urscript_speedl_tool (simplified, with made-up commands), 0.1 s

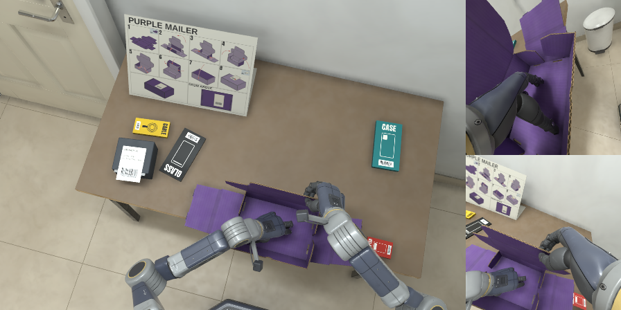R 190 1220 278, -33 94 9, 26 0 97, 0, tips 16 49 121, 23 62 124, 7 62 124, -10 40 59, -21 40 53. L 109 1482 226, -1 100 0, -94 -1 -33, 96, tips 15 12 123, 24 -106 124, 6 -107 125, -10 -40 66, -21 -39 60. Base. Camera 2279, -1 95 32, 100 1 0

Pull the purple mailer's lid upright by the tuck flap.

right: speedl(in_tool([-0.005, 0.015, 0.020, 0.00, 0.00, 0.00]), a=5)
right: rq_move(255)
right: set_thumb([0.000, 0.000, 0.000])
right: set_index([0.000, 0.000, 0.000])
right: set_middle([0.000, 0.000, 0.000])
right: set_ring([0.000, 0.000, 0.000])
right: set_little([0.000, 0.000, 0.000])
left: speedl(in_tool([0.000, 0.000, 0.000, 0.00, 0.00, 0.00]), a=5)
left: rq_move(0)
left: set_thumb([0.000, 0.000, 0.000])
left: set_index([0.000, 0.000, 0.000])
left: set_middle([0.000, 0.000, 0.000])
left: set_ring([0.000, 0.000, 0.000])
left: set_little([0.000, 0.000, 0.000])
set_base([0.000, 0.000, 0.00])
